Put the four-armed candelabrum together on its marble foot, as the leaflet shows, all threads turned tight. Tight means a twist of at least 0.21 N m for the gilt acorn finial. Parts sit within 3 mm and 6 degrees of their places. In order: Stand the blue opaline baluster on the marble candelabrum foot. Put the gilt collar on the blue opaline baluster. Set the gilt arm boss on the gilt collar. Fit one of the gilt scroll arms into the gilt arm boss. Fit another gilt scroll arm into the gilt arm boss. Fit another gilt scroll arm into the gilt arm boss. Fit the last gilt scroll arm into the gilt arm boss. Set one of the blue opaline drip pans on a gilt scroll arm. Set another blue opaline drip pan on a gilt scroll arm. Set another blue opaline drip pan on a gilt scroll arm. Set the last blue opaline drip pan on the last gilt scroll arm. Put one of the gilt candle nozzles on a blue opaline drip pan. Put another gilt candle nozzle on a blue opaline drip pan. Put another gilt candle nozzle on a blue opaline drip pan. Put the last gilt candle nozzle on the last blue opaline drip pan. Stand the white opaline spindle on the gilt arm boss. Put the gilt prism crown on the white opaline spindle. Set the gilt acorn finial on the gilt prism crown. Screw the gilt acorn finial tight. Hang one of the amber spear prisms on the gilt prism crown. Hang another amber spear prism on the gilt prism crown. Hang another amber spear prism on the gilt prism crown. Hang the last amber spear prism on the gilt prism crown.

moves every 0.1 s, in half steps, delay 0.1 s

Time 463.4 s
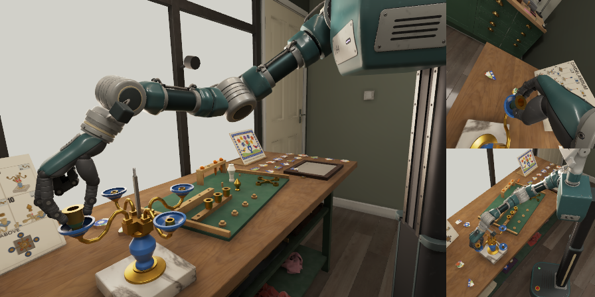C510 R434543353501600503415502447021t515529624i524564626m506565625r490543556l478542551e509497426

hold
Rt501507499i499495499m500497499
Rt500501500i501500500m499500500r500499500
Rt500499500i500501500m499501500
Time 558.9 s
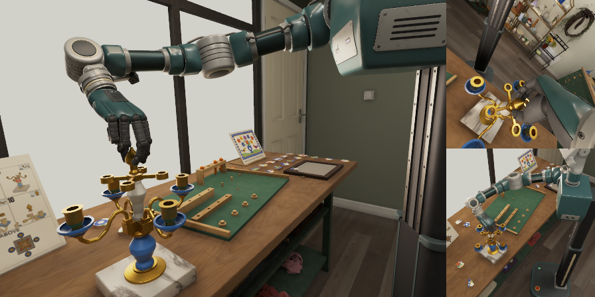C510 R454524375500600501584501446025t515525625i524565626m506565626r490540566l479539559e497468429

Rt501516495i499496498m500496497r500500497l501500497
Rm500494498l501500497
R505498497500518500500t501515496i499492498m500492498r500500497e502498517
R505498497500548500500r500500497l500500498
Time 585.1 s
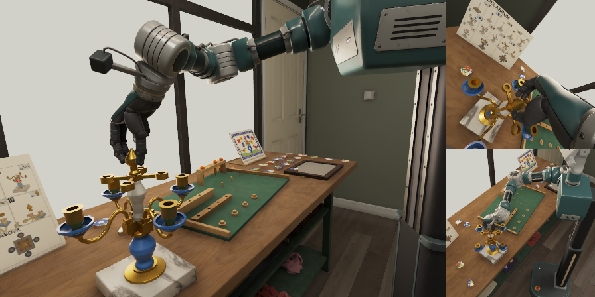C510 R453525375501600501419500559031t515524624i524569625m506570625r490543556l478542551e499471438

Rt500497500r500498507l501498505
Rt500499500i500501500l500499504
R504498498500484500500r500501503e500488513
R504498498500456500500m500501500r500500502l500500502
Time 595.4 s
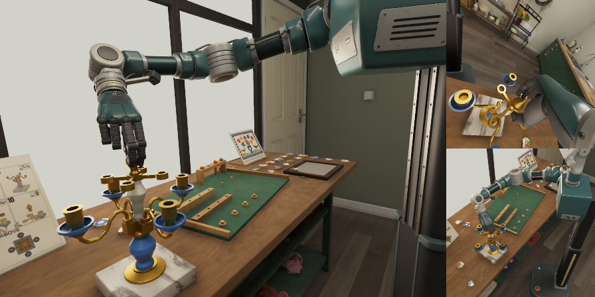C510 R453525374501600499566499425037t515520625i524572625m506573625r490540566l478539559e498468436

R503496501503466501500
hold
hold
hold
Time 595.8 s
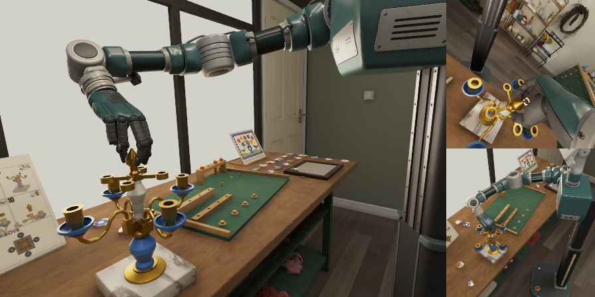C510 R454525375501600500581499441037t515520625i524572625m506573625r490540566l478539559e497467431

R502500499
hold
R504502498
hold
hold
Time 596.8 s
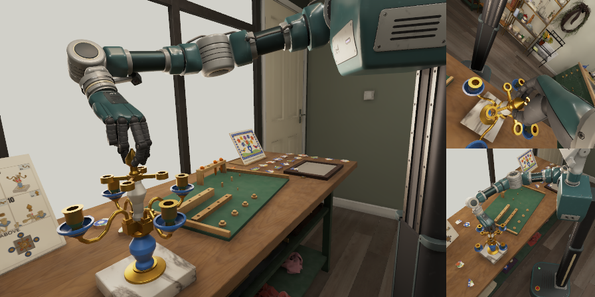C510 R453525375500600501580500440024t515526625i524566626m507566626r490540566l478539559e497467431

Rt501511496i499497498m500498498r500500498l501500498
Rt502518494i499494497m499494497r500500497
Rt502516495r500500497l501500497
Ri499492498m500492497r500500497
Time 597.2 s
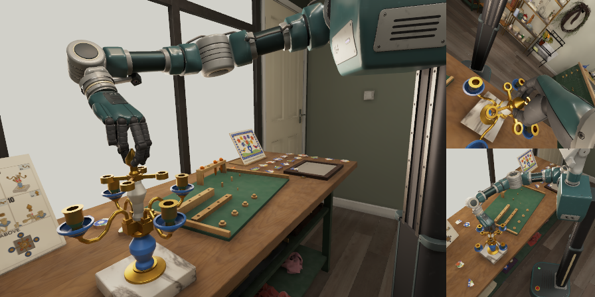C510 R453525375500600501580500440023t515529624i524566625m506566625r490540563l479539557e497467431

R507496496r500500497l501500498
R507494496m500493498r500500497l500500498
Rt502516496r500500497l500500498
hold
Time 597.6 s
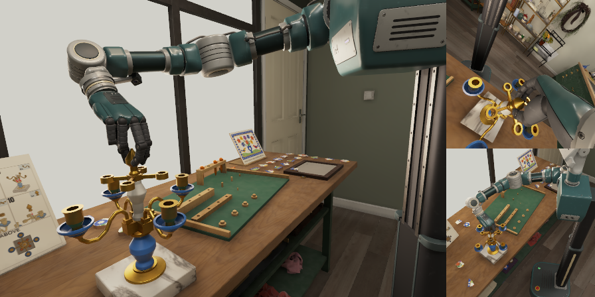C510 R453525375500600501580501440023t515528624i524565625m506565625r490540560l479539554e497467431

Rr500501498l500501498
hold
R505496497500516500500
R505498497500544500500t502517495i499494499r499501499l500501499
R505498497498572501500
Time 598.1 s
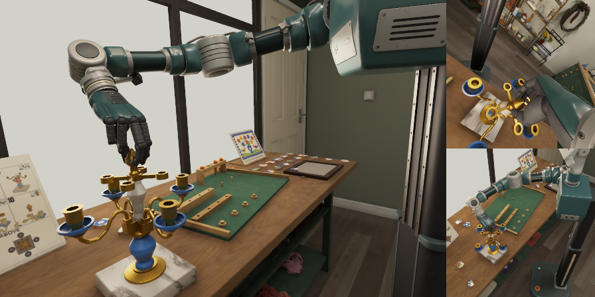C510 R454525375500600501575501434023t515527624i524565625m506565625r490541558l479540552e498468436

R505498497498592501500e530514595
R504498498500602500500r500501499l500501499
R504498498500604500500e535492588
R505498497498598501500
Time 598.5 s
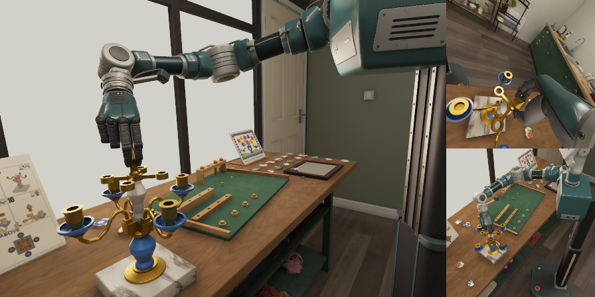C510 R454525375500600502517502402023t514528624i524565625m506566625r490542557l478542551e505469455

R505498497496586502500
R503498496498578501500
R503498496500574500500
R504498495500574500500t505516496i498493498r500501499
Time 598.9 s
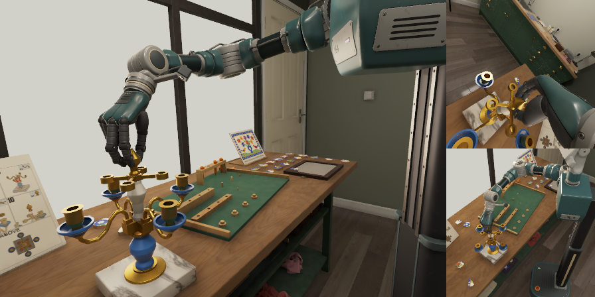C510 R454525375501600501456502410023t514528624i524566625m506566625r490542556l478542551e508464464

R505498497500576500500
R503498496500582500500
R503500496500590500500
R503500496501598502500
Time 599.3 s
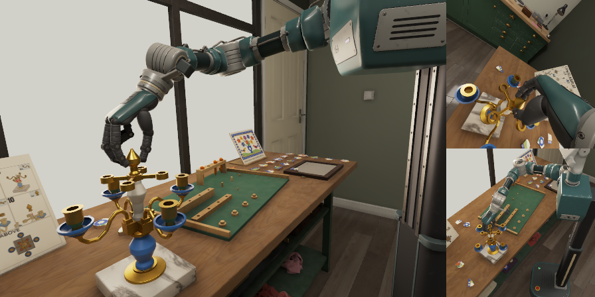C510 R454525375501600501414502449023t516529624i523567625m506567625r490543556l478542551e507466461

R502500495501602502500
R502498495501604502500t501514496i499491497m500492497
R502498495500604500500e474526412
R501498497500590500500
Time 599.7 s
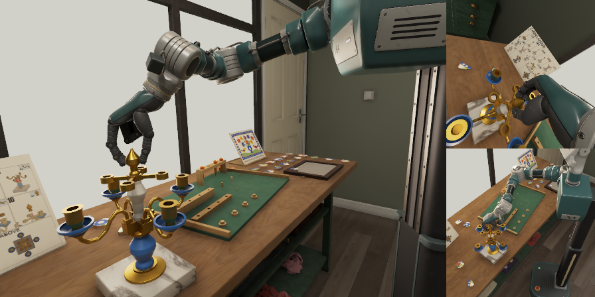C510 R454525375501600500402501521023t516529624i524567625m506566625r490543556l478542551e502473446

R503498496503570501500
R504498498503542501500
hold
R504498498500504500500
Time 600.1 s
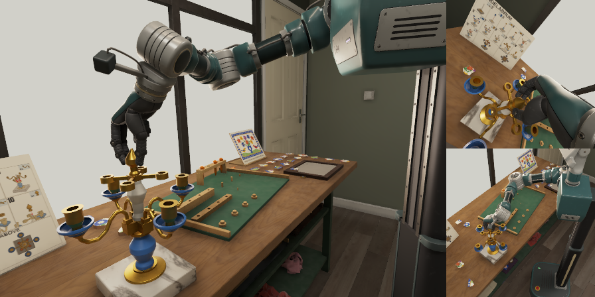C510 R454525374501600501420500559023t515529624i524566625m506566625r490543556l478542551e501476438

hold
Rt502513496i499493498m500493497
Rt501506498i499497499m500497499
Rt500499500i500501500m500501500
Rt500499500
Rt500498500i500501500m500501500
Rt500498500i500502500m500502500
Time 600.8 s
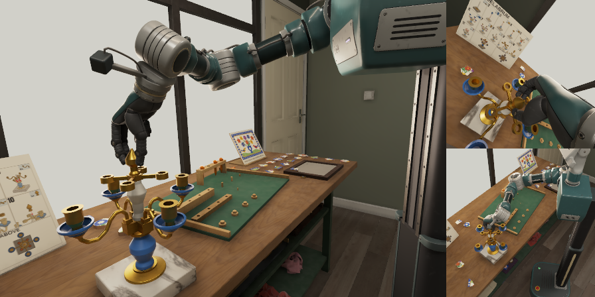C510 R454525374501600501420500560027t515526624i524569625m506569625r490543556l478542551e501476437

Rt500496500i500504500m500504500
Rt500495500i500505500m500504500r500499504l500498504
Ri500503500l500499503
Ri500501500r500498506l501498505
Ri500499500r500499503l501500503
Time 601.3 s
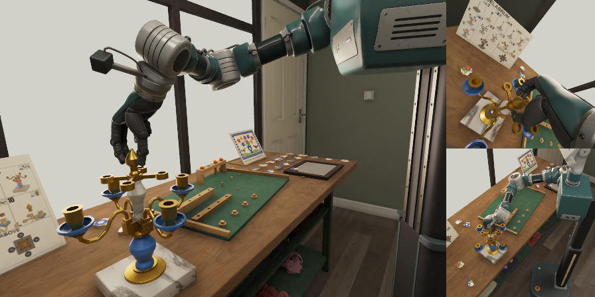C510 R454525374501600501420500560036t515522624i524573625m506573625r490542559l478541554e501476437

R502500499500480500500l500500503
R504500498500452500500r500500502l500500502e505482545
R503498501500426500500
R503498501500410500500r500500502l500500501
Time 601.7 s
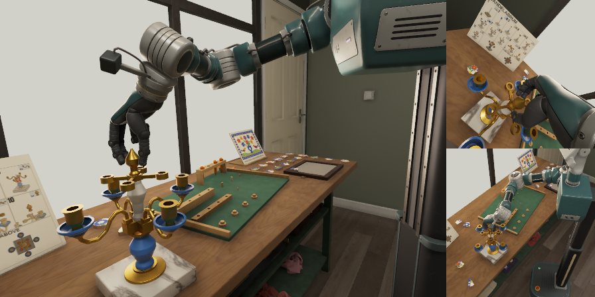C510 R454525374501600501408501539036t515521624i524572625m506573625r490541563l478540558e502473446

R503498501500404500500r500500502l500500501e524476580
R503498501498402501500r500500502
R501498497498404501500e524472562
R501498497500406500500l501499501
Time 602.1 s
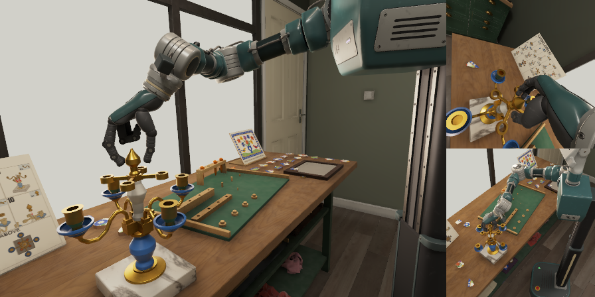C510 R454525375501600501405501470036t515521624i524572625m506573625r490541565l478540559e507467460

R500498496500412500500e508460528
R501498497498420501500
R501496497497426499500
R499498498497428499500
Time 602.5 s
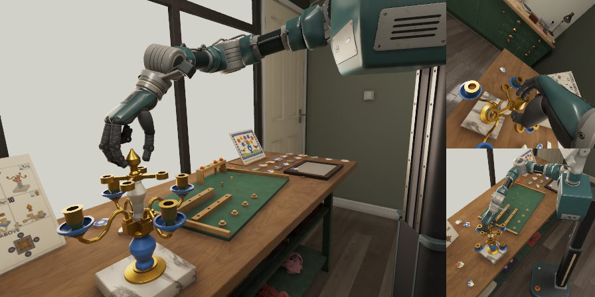C510 R454525375500600502441502419036t515521624i524572625m506573625r490540566l479539560e508461464

R499498498498428501500
R503502496500424500500e485520467
R503500496500414500500
R503498496500406500500
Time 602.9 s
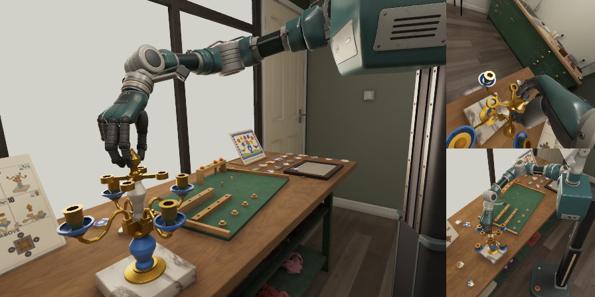C510 R454525375500600501492501400036t515521624i524572625m506573625r490540566l479539560e505465457

R504500495500402500500e470512416
R503500496501400502500
R503500496501400502500
R504500498500408500500
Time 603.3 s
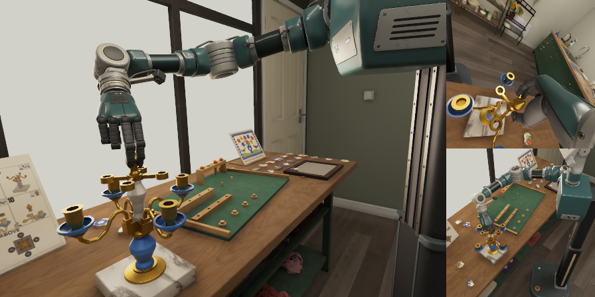C510 R454525375500600500560500420036t515521624i524572625m506573625r490540566l479539560e498467438

R502498499502426499500
R502498499503448501500
R502498499503474501500
Re498490483
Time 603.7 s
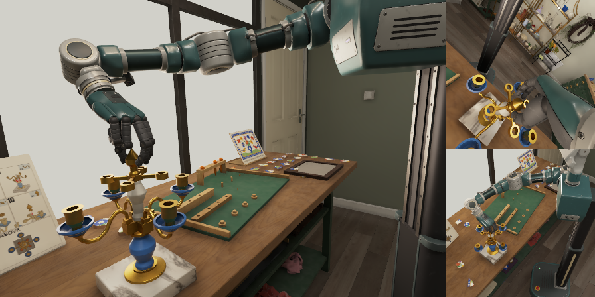C510 R454525374501600500590499457036t515521624i524572625m506573625r490540566l479539560e496465424

hold
R503500501
hold
hold
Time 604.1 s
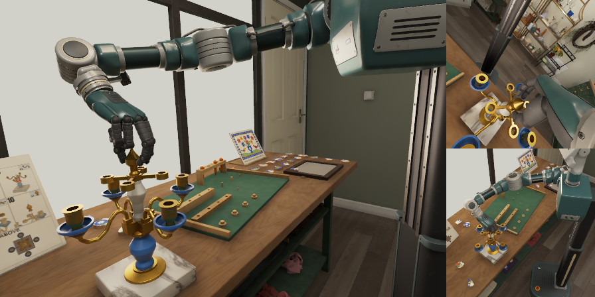C510 R454525374501600500591499458036t515521624i524572625m506573625r490540566l479539560e496464424

hold
R503502501
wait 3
R504498498501500502500t500503500i500497500m500496500
Rt500509500i500491500m500491500
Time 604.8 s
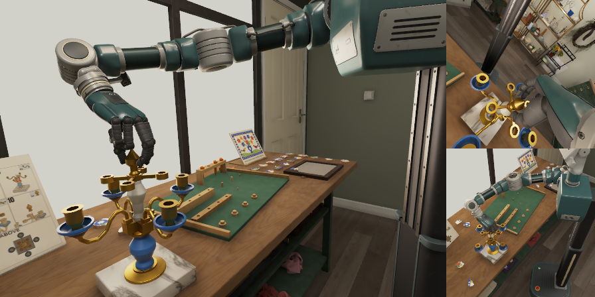C510 R454525375501600500591500458036t515521624i524572625m506573625r490540566l479539560e496465424

Rt500511500i500489500m500488500
Rt500504499i499499499m500498499
Rt501517495i498495498m500494497r500500498l500501498
Rt503533487i498487495m499487493r500500497
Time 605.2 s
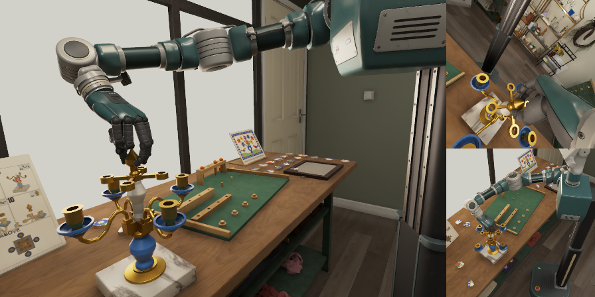C510 R454525375500600501591500458025t515526624i524566625m506566625r490540566l479539559e496464424

R503498496500504500500t505540481i498481493m499482491l501500497
R505498497500524500500t505538481m499482491r500500497l501500498
R505498497500548500500t505540480i497479492m499479490r500500497l501500498
R505500497498568501500i496479493r500500497l500500498
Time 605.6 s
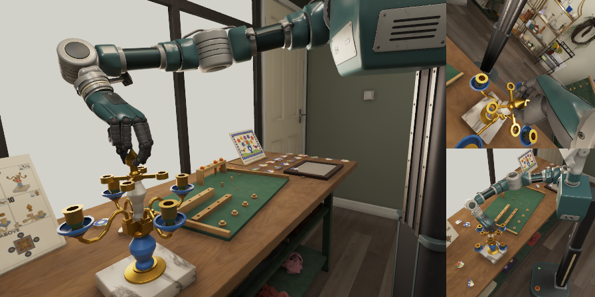C510 R453525375500600501585501447021t515530624i524565624m506566624r490540562l479540556e497466430

R505500497498580501500r500500497l500500498e521512591
R505500497498584501500m500480491l500500498
R503500496500584500500r500501497l500501498
R503500496500584500500e526492575
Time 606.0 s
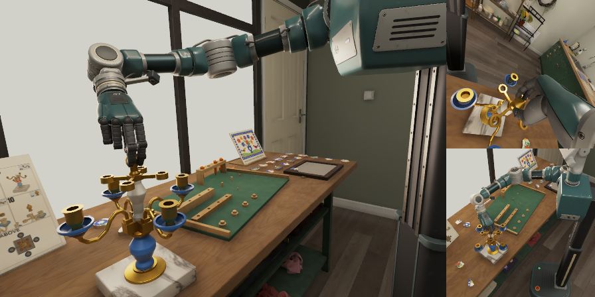C510 R454525375500600501542501409021t515529624i523565625m504565624r491540559l479540553e502467449

R501500497498584501500
R501500497498584501500t504537483i498481493m501482492r499501499l500501498
R501498497498582501500t503531487i498484495m502485494
R501498497500576500500t503528489i498486495m502486494r499501499
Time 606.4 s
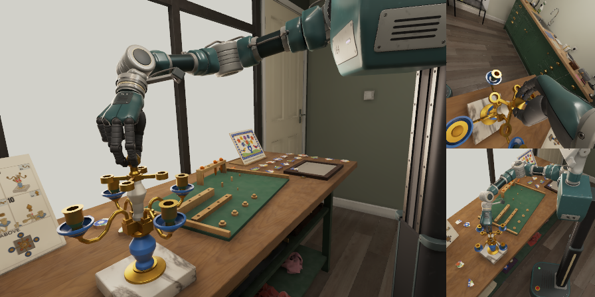C510 R454525375500600501481501402021t514530624i524565625m504565625r490542557l478541551e507462462

R501500497500572500500r500502499
R501500497500564500500t504527490e504496507
R499500498500554500500
R499498498500540500500t507532487i497485495m499483493
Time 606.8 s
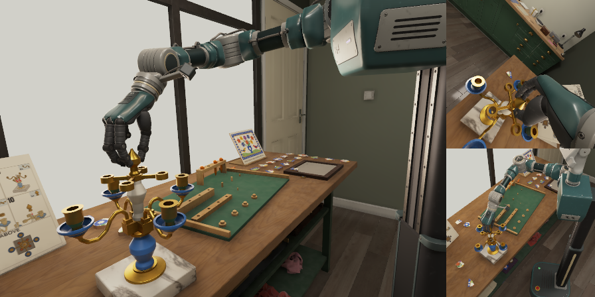C510 R454525374500600501437501422021t512529624i524564625m507566625r490543556l478541551e508460464

R500498500500520500500t509537483i497483494m499481491
Rt510541480i497481493m499478490
R500498500500502500500
Rt510540480
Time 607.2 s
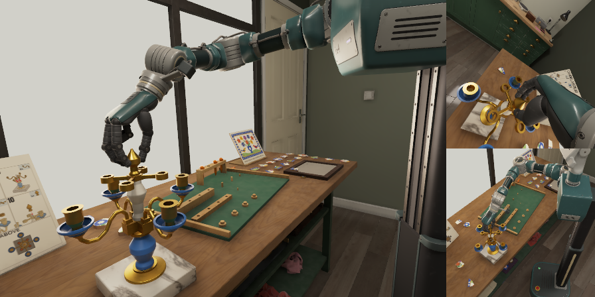C510 R454525375501600500428501431021t512529624i525564625m509566625r490543556l478541551e508460464

Rm496479490
R502500499500506500500t509538482i495482493
R502500499500520500500
R502500499502534499500t510536483i496482493m498480490
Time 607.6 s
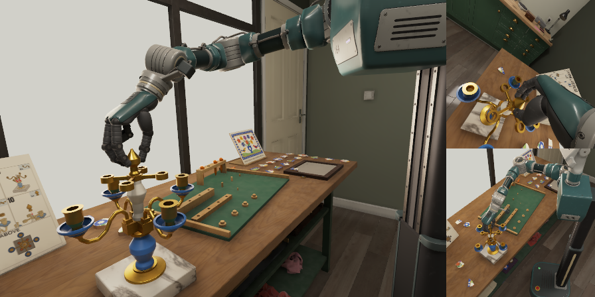C510 R454525375501600500425500434021t513529624i524564625m507566625r490543556l478541551e508461464

R502500499502544499500m498480491
R502502499501550502500t510537483
R500502500501552502500t510537482
R500500500502552499500
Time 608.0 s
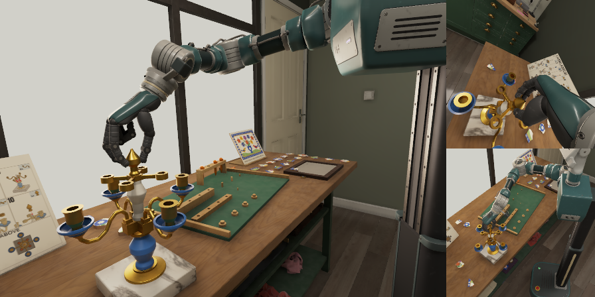C510 R454526374500600500408500461020t513530624i525564625m504565625r490543556l478541551e506465460

R499502498502552499500e484508465
R499502498502552499500
R499500498502552499500
R500500500502546499500t513536483i496481493
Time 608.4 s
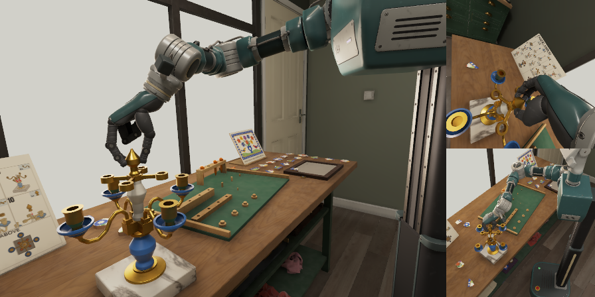C510 R454526374501600501400501497019t511530623i525564625m504564625r490543556l478541551e503467453

R500500500500536500500
R500500500500526500500
Rm501483492
Rt515535484
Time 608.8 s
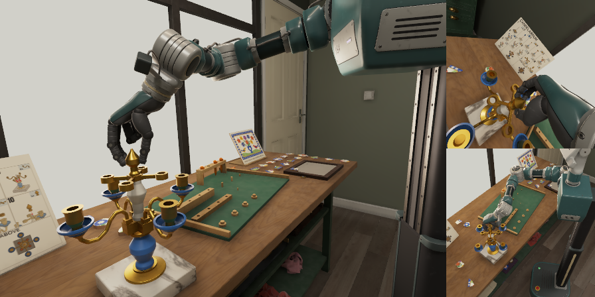C510 R454525374501600500402501520019t510530623i526563625m504564625r490543556l478541551e502469449

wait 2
Rt509520494i497490497m501491496
Rt501502500i500499500m500499500
Rt500499500i500501500m500501500
Rt500499500i500502500m499502500
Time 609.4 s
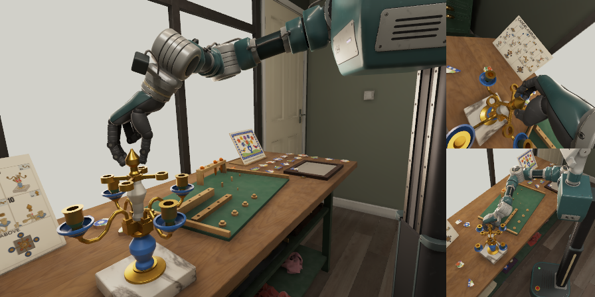C510 R454525375501600500402501521022t510528624i527564625m505565625r490543556l478541551e502469449

Rt501500500i500502500m500502500
Rt501499499i500502500m500503500
Rt502493499i499508500m500508500r500499502l500500502
Rt504490500i498509500m501508500r500498506l500499503
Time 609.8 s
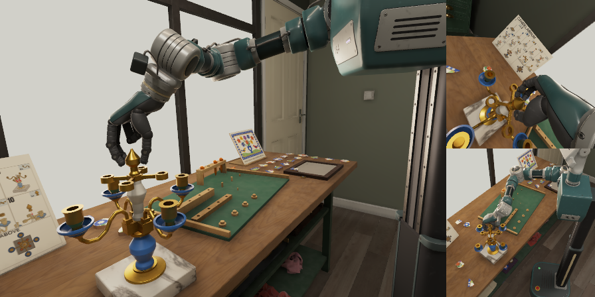C510 R454526375501600501402501521027t511525624i527567625m504568625r490543556l478541551e502469449

Rt504493501i498506500r500499504l501498506
Rt502498501m502502500r500497504l500499503
Ri499501500r500498504
R503500496l500500502
